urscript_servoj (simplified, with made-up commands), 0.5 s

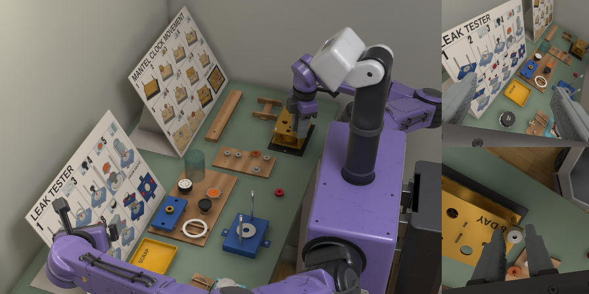R joints 112 136 69 127 40 114 102, 236 -524 84, 4 5 -100, -56 83 2, 27. L joints 145 50 29 92 22 -66 124, 562 193 343, 19 -85 -50, -94 -30 16, 94. Torso joints 786. Base. Camera 51 1129 1461, 19 -73 -66, -97 -24 0
right: servoj([1.9520, 2.3672, 1.1993, 2.2145, 0.6972, 1.9880, 1.7812])
right: rq_move(182)
left: servoj([2.5385, 0.8696, 0.5052, 1.5973, 0.3907, -1.1467, 2.1689])
left: rq_move(0)
set_torso([0.786])
set_base([0.000, 0.000, 0.0000])

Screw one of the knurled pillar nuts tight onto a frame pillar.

right: servoj([1.7477, 2.3176, 1.2913, 2.2134, 0.8761, 1.8032, 0.7182])
left: servoj([2.5378, 0.8687, 0.5056, 1.5964, 0.3910, -1.1469, 2.1691])
set_base([0.000, 0.000, 0.0001])
